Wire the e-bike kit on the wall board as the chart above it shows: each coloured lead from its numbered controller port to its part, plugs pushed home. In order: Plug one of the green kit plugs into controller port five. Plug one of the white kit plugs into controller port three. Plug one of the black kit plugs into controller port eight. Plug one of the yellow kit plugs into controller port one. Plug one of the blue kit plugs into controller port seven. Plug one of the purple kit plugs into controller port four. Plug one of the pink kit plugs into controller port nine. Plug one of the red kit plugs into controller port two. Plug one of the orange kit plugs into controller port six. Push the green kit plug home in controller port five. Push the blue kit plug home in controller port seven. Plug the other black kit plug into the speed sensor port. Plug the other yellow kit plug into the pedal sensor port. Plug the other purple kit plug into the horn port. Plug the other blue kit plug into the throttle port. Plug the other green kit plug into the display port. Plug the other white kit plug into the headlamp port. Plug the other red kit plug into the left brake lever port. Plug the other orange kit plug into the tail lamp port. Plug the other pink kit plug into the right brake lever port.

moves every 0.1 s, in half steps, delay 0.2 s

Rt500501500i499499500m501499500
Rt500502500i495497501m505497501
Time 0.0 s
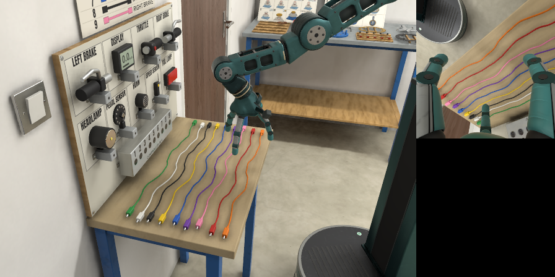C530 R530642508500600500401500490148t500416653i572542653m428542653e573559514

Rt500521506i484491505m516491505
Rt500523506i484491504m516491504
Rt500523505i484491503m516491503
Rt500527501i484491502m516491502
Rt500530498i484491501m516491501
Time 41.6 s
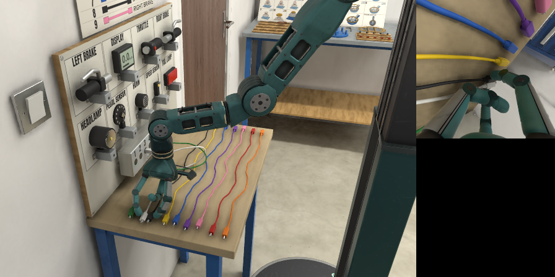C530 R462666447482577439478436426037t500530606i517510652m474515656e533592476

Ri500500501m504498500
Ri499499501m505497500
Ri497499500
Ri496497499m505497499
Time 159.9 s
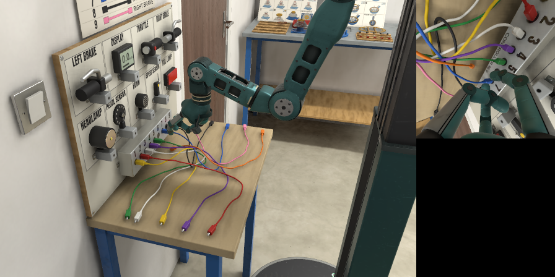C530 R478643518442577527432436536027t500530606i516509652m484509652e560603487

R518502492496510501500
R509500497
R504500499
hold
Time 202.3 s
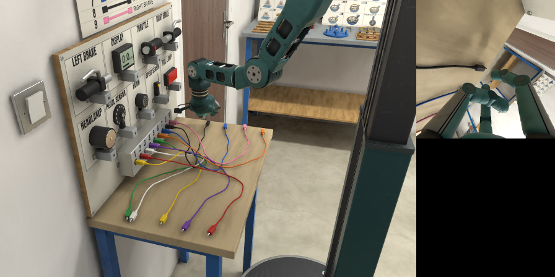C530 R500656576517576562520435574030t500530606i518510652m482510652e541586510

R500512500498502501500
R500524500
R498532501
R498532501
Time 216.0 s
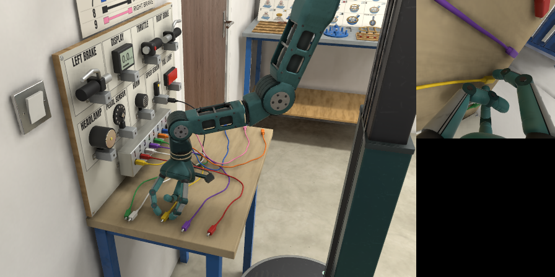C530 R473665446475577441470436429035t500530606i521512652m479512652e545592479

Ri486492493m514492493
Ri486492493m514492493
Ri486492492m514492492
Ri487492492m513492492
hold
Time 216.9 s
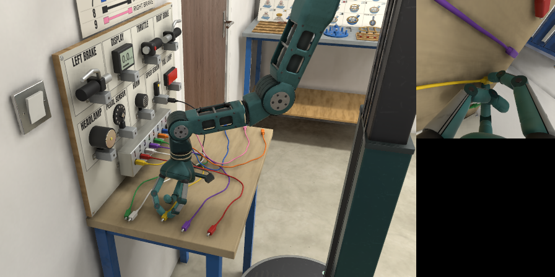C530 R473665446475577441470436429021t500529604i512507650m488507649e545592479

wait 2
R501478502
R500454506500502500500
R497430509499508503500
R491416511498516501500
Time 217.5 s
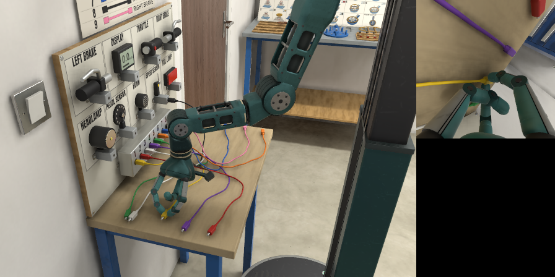C530 R473661446475577441470436429021t500529603i512507650m488507649e546593479

R480414511500524500500
R470420510500530500500
R467426509498534501500
R465426509498534501500
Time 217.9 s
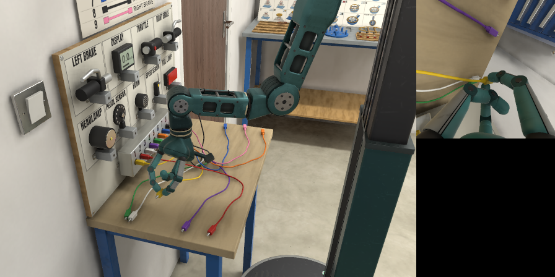C530 R470644449465577446460436435021t500529603i512507650m488507649e547593479

R470428510497532505500
R472432509494532508500
R473436509494530513500
R473440509493528517500
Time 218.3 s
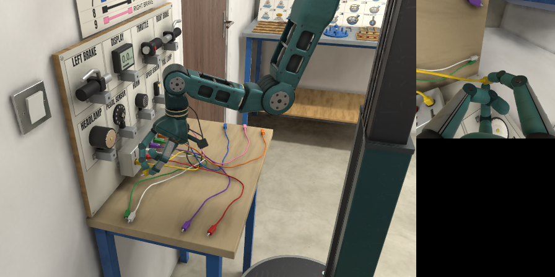C530 R463629451451574454448433447021t500529603i512507649m488507649e545592479

R479450507492522515500
R483462506494518513500
R491478503
R496492501
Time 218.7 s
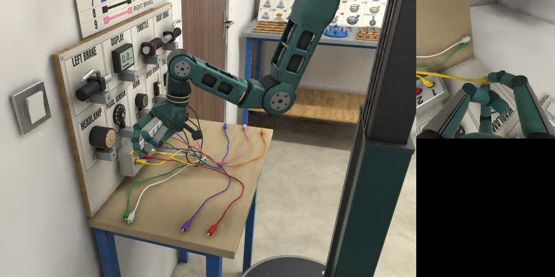C530 R458619453437567461447425460021t500529604i512507649m488507649e545592479

hold
hold
hold
B496500500
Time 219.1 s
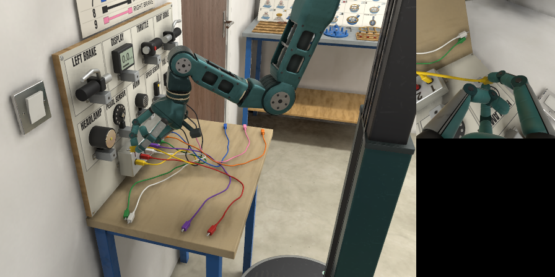C530 R457618453435566461447425461021t500529603i512507649m488507649e545592479

B484500500
B468500499
B454500499
B447500499
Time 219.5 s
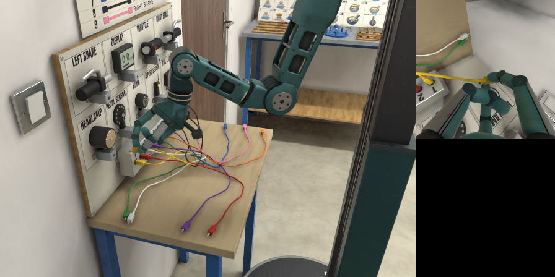C530 R462618452436566461447425461021t500529603i512507649m488507649e551592477

B447500499
B455500499
B469500499
hold
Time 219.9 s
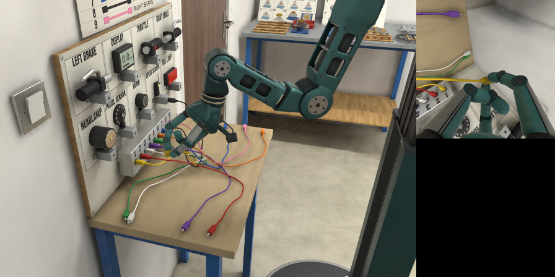C530 R485617446435565461448425460021t500529603i512507649m488507649e571592471

hold
hold
hold
hold
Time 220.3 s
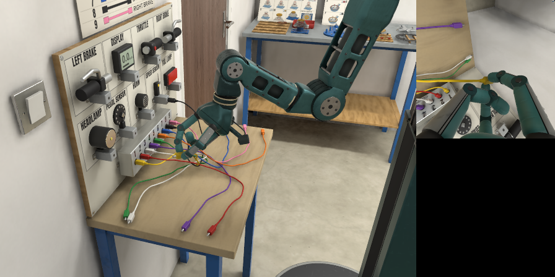C530 R486618445435566461447425461021t500529603i512507649m488507649e574592470

hold
hold
hold
hold
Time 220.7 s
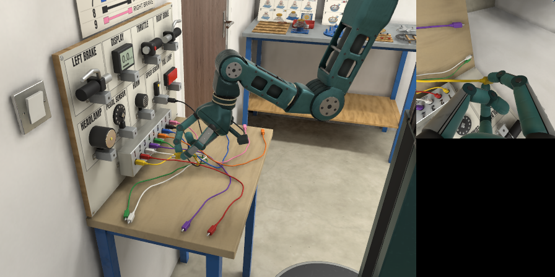C530 R487617445435566461447425461021t500529604i512507649m488507649e574592470

hold
hold
hold
R494500515499508498500
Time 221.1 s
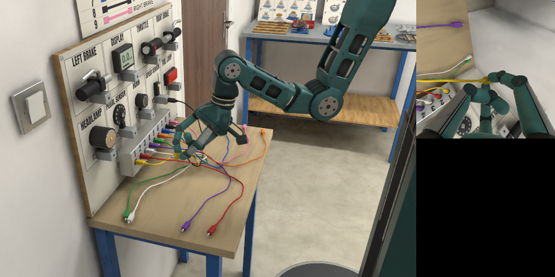C530 R486618445435566461447425461021t500529603i512507649m488507649e574592470

R485504530499518498500
R475508546499528496500
R472508554498536494500
R470508561498540494500
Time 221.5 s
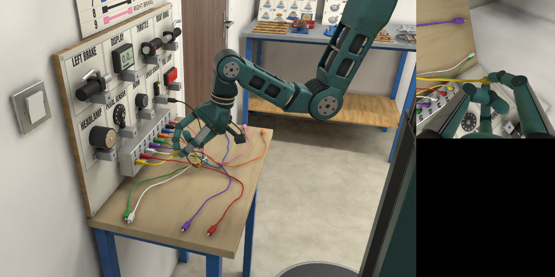C530 R483619451432567468442425467021t500529603i512507649m488507649e573592471

R472508560500540494500
R469508559500540494500
R467508558500540494500
R465510560499540492500
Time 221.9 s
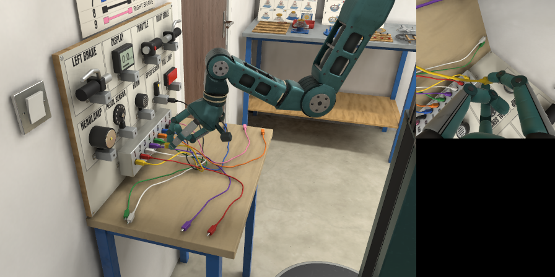C530 R476621465429570490431428488021t500529603i512507649m488507649e568590472

R465510558499538490500
R462510557499538492500
R459510554498538494500
R455512542499534496500
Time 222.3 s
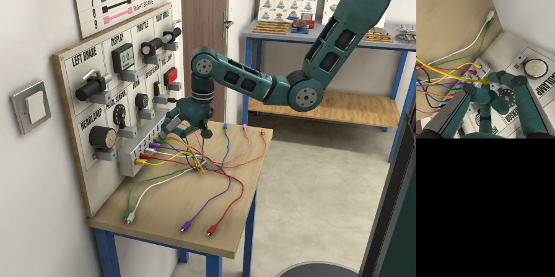C530 R470623476432574506427432506021t500529603i512507649m488507649e559586474

R454512526499526498500
R456508515500516500500
R465504510
R481500506500502500500
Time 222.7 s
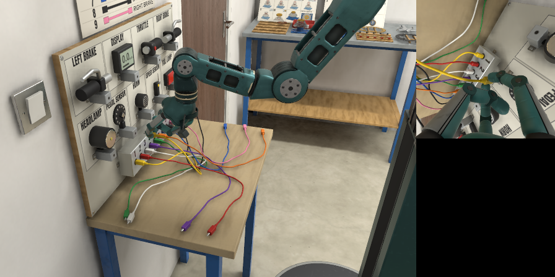C530 R461625483436575518428434521021t500529604i512507649m488507649e550581475

hold
hold
hold
hold
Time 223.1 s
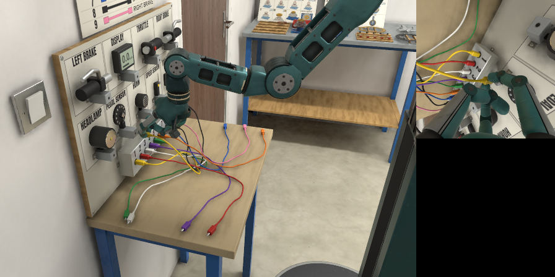C530 R458625484436575519428434521021t500529603i512507649m488507649e548579476

R494502500
R490502501
R488502502
R489500504499500498500
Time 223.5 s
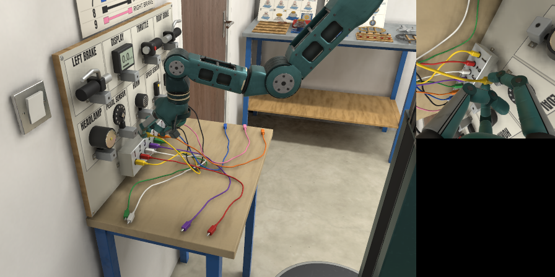C530 R457625484436575519428434521021t500529603i512507649m488507649e547578476

R487500504
R485500505
R479500505
R473500507
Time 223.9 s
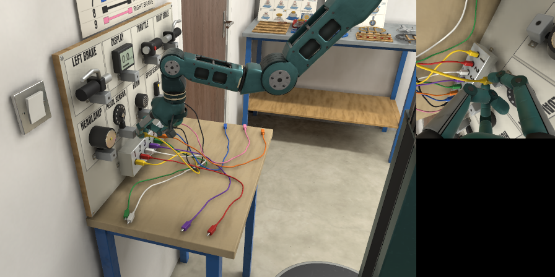C530 R456626485437576518427435522021t500529603i512507649m488507649e544576476

R470502510501500502500
R465502510
R469506508t500500501
hold
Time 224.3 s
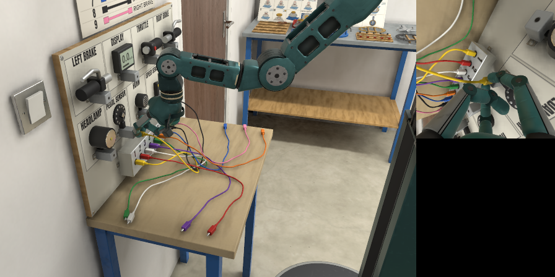C530 R454626485438576519427435521021t500529603i512507648m488507648e542574476

R481502506t500500502
R491500503
hold
R491502503
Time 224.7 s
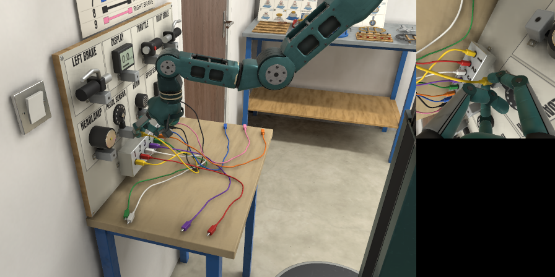C530 R454626485437575519428434521021t500529606i511507648m488507648e542574476

hold
hold
Rt500500498i503502499m497502499
Ri506504499m494504499
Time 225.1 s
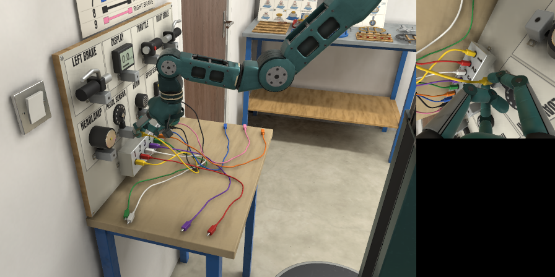C530 R454626485437575519428434521021t500529605i511507648m488507648e543575476

Rt500500499
Rt500500501i506504499m494504499
Rt500500502i508505502m493504502
Rt500500502i509505504m493504504
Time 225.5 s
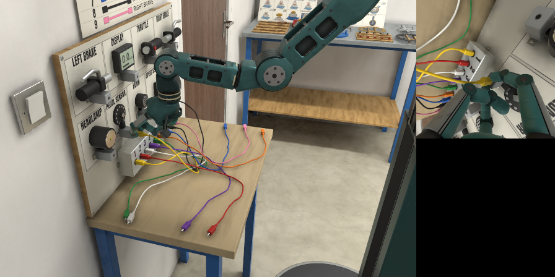C530 R452626486437575519428434521029t500529604i517510647m483510647e542574476

Rm497502504
Rt500500501i501501503m501500503
Ri497498502
Rm502499501
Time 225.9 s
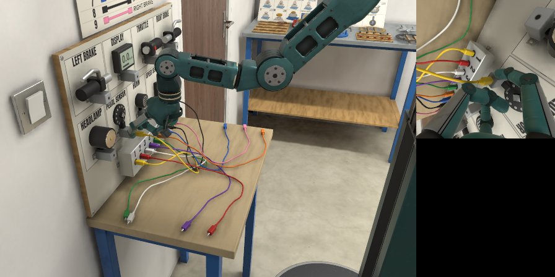C530 R452626486437575519428434521040t500529606i525514651m477513651e542574476

Ri497498501m502499501
hold
hold
Ri499499500
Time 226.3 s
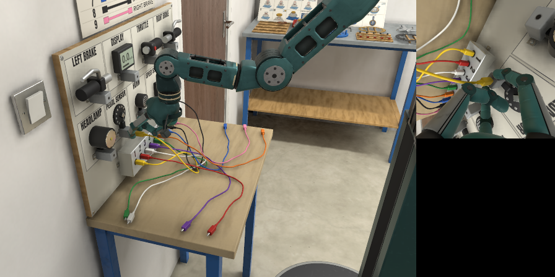C530 R452626486437575519428434521035t500529607i521512652m479512652e542574476

R508490497
R521470493500498500500
R534458482500490500500
R540458468500476500500
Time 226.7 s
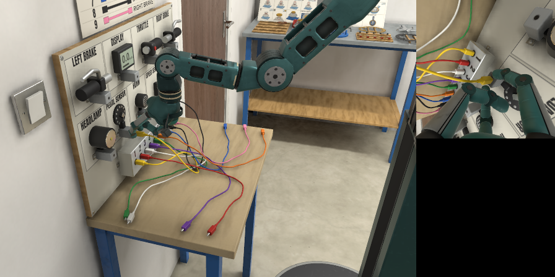C530 R454623485437575518428434521034t500529606i520512652m480512652e544576476

R542476456500466500500
R540498451501462502500
R540516449501460502500
R539524447502460499500
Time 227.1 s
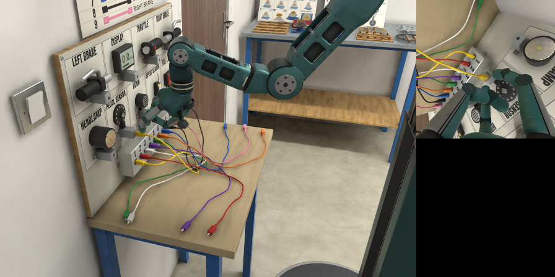C530 R462618477434575505425434506034t500529606i520512652m480512652e551581475

R539528447502460499500
R541528446501460497500
R541530446499462496500
R539530447499462496500
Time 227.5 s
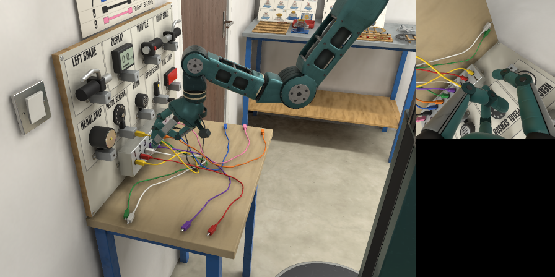C530 R471623465435575487427434484034t500529606i520512652m480512652e559586473

R539534447499460498500
R538536449502460499500
R537538452500460500500
R533540453499460498500
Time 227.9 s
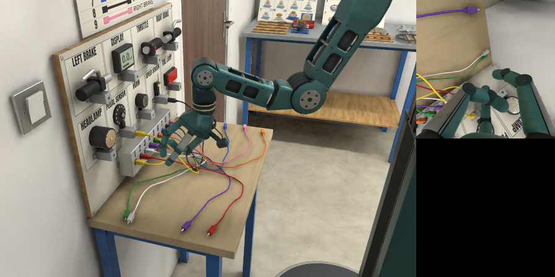C530 R479630454443576470433435464034t500529606i520512652m480512652e564589471

R532544456499460498500
R526548459500460500500
R523554463500460500500
R518560466500460500500
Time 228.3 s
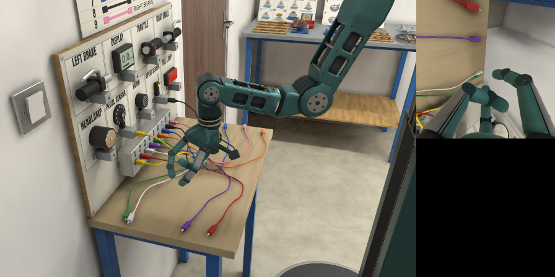C530 R486640443455576453448435444034t500529607i520512652m480512652e567590470

R513560475500464500500
R506556485502470499500
R499544492502478499500
R498534494500484500500
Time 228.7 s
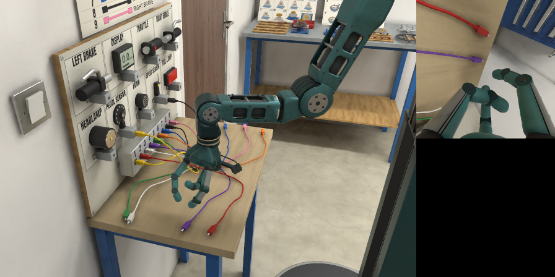C530 R488651438467577445461436434034t500529606i520512652m480512652e565589469

R499522498500490500500
hold
R500502500
R500500500
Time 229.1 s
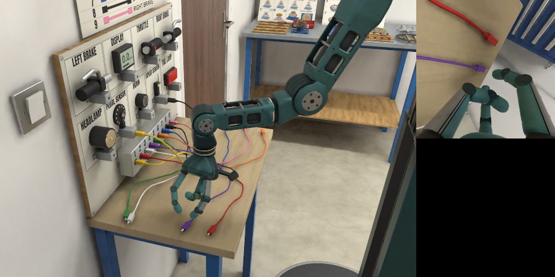C530 R488656437472577442467436431034t500529606i520512652m480512652e562588469

hold
R500506500500506500500
R501518497500514500500
R503528497499516498500
R504534499
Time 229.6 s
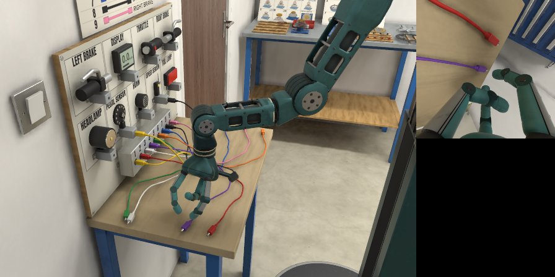C530 R488658437469577444464436432034t500529606i520512652m480512652e563588468

R502530499
R500524500
R498516501
R500510500
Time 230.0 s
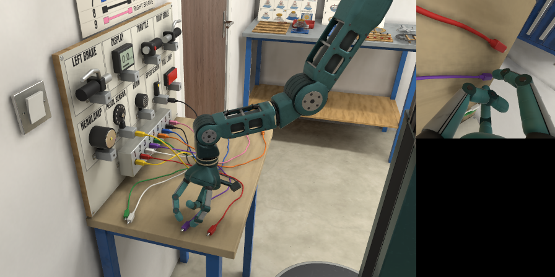C530 R489664437468577445460436434034t500529606i520512652m480512652e562587468

R500504500
hold
hold
R500500500
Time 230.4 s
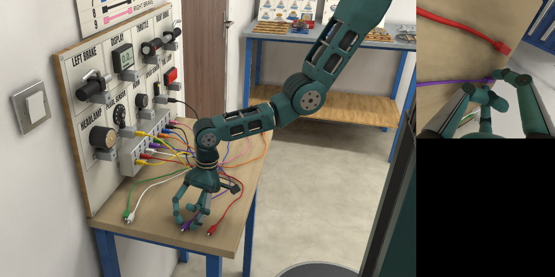C530 R489665437468577445460436434034t500529607i520512652m480512652e561587468

hold
Ri491495499m509495499
Ri486492493m514492493
Ri486492493m514492493
Ri487492492m513492492
Ri487492492m513492492
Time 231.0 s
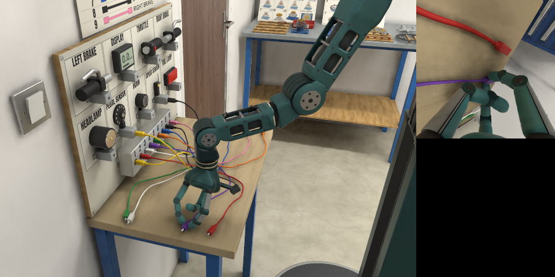C530 R489665437468577445460436434022t500529606i513507650m487507649e561587468

hold
hold
hold
Rt500500497
hold
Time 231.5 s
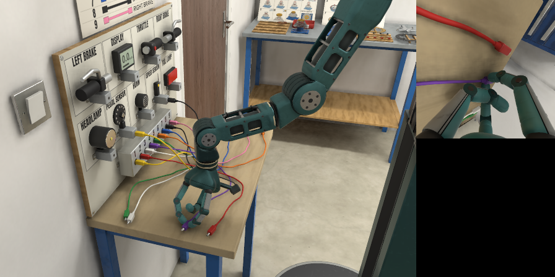C530 R489665437468577445460436434021t500529606i512507649m488507649e561587468

hold
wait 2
R501476502
R502450506500502500500
R501424516501508502500
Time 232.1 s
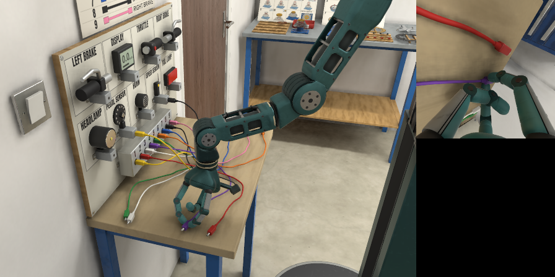C530 R489664437468577445460436434021t500529604i512507649m488507649e562587468

R502410525500518500500
R496404533498528501500
R493406540498534501500
R491414543498536501500
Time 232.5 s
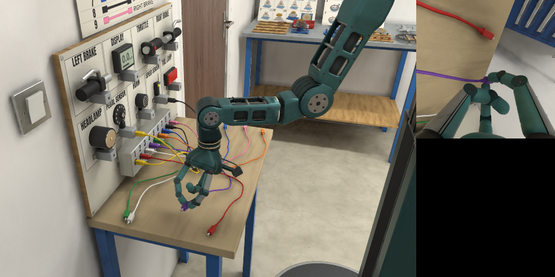C530 R488646442461577449453436439021t500529604i512507649m488507649e568590470

R488418546499536503500
R489430550498536507500
R493442553496534512500
R493454559494534515500
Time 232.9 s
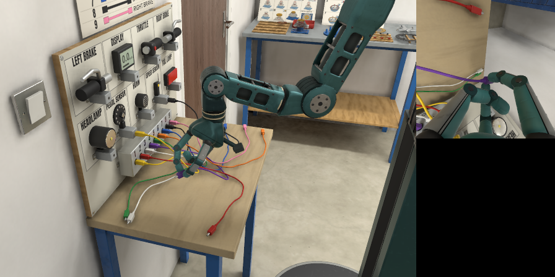C530 R486628453445574462441433455021t500529603i512507649m488507649e570591472

R491464566496534512500
R491474575497536509500
R489480580498536507500
R487488587499536504500
